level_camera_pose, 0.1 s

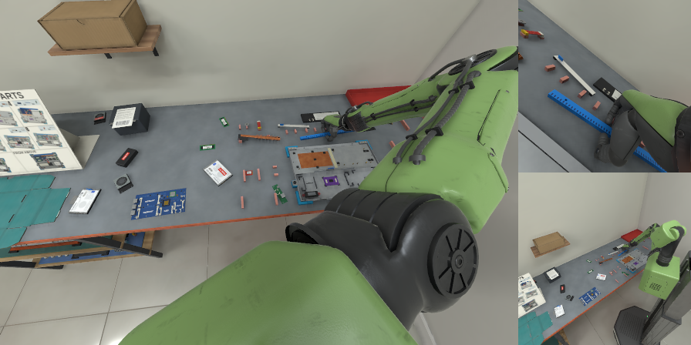R 297 598 554, 0 100 3, -21 -3 98, 10, tips 18 29 106, 18 65 107, 6 44 74, -10 40 66. Base. Camera 596, 0 86 52, 100 0 0
R574649388500600503479497598010t500500500i500500500m500500500r500500500 B500500500

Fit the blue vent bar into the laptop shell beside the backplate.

R574650388500600503479497598004t500505500i501496500
